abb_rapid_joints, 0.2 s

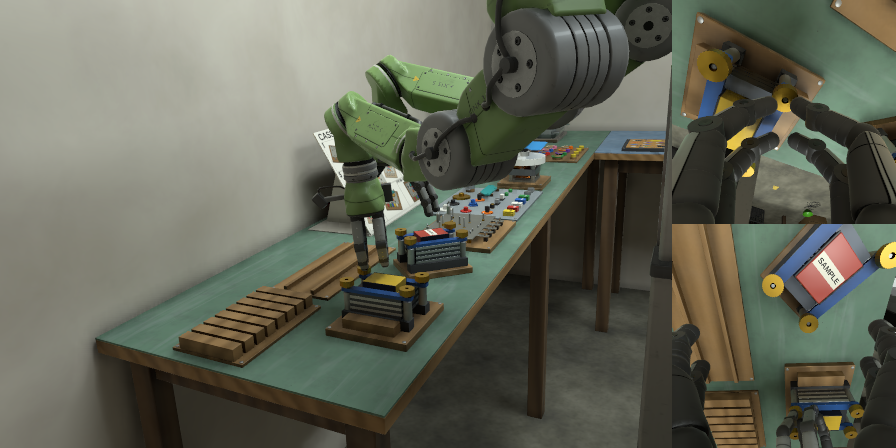R joints 0 -39 79 64 132 132 -48, 416 -198 150, 0 0 -100, -100 0 0, 126, tips 18 -80 143, 18 80 143, -18 80 143, -18 -80 143. L joints -34 -20 62 57 50 -128 -164, 381 -28 100, -9 -4 -100, 44 -90 0, 10, tips 19 12 146, 18 -14 146, -18 -12 146, -18 12 146. Torso joints 811. Base. Camera -89 858 464, 50 -82 -28, -86 -50 -7
T_ROB_R: MoveAbsJ [-0.1,-38.7,79.3,63.6,131.8,131.6,-48.2], vmax, fine, tool0;
T_ROB_R: g_MoveTo 126.1;
T_ROB_R: Set_thumb [18.5,-79.9,143.4];
T_ROB_R: Set_index [18.4,79.9,143.4];
T_ROB_R: Set_middle [-18.4,80.1,143.1];
T_ROB_R: Set_ring [-18.4,-80.0,143.3];
T_ROB_L: MoveAbsJ [-33.9,-20.1,61.8,57.3,50.1,-127.6,-163.8], vmax, fine, tool0;
T_ROB_L: g_MoveTo 10.1;
T_ROB_L: Set_thumb [18.5,12.4,145.7];
T_ROB_L: Set_index [18.4,-13.7,145.9];
T_ROB_L: Set_middle [-18.4,-11.6,145.6];
T_ROB_L: Set_ring [-18.4,11.7,145.8];
Set_torso [811.5];
Set_base [0.0,0.0,0.0];

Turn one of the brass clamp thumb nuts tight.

T_ROB_R: Set_thumb [18.5,-79.8,143.5];
T_ROB_R: Set_index [18.4,79.9,143.6];
T_ROB_R: Set_middle [-18.4,79.4,143.5];
T_ROB_R: Set_ring [-18.4,-79.5,143.9];
T_ROB_L: MoveAbsJ [-33.8,-20.0,61.4,57.4,50.1,-127.2,-164.7], vmax, fine, tool0;
T_ROB_L: g_MoveTo 21.6;
T_ROB_L: Set_thumb [18.0,18.8,147.3];
T_ROB_L: Set_index [18.4,-18.1,146.7];
T_ROB_L: Set_middle [-18.4,-17.4,146.3];
T_ROB_L: Set_ring [-18.4,17.3,146.4];
Set_base [-0.1,0.1,0.0];
